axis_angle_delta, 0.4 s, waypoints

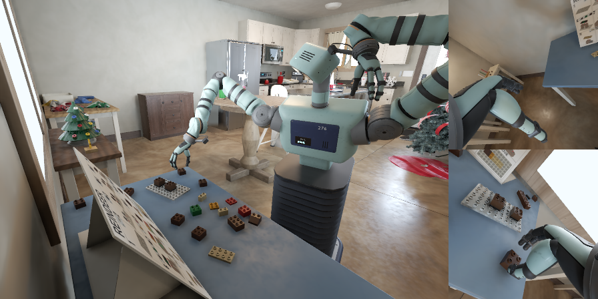R 442 -493 785, 1 0 -100, 91 -40 1, 42, tips 13 12 104, 20 66 105, 5 67 105. L 330 151 1136, 0 0 -100, -82 -57 0, 81, tips 13 10 103, 18 -89 104, 3 -90 105. Base. Camera 1060 188 1194, -77 -54 -34, -58 82 0

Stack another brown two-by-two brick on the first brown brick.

right position: -0.2 -0.5 -0.8; rotation: -0.43 0.85 0.31 0.8; gripper: 4.2; thumb: 0.0 0.0 0.0; index: 0.0 0.0 0.0; middle: 0.0 0.0 0.0
left position: 0.0 0.0 0.0; rotation: 0.95 0.30 0.01 0.1
base: 0.0 0.0 0.0
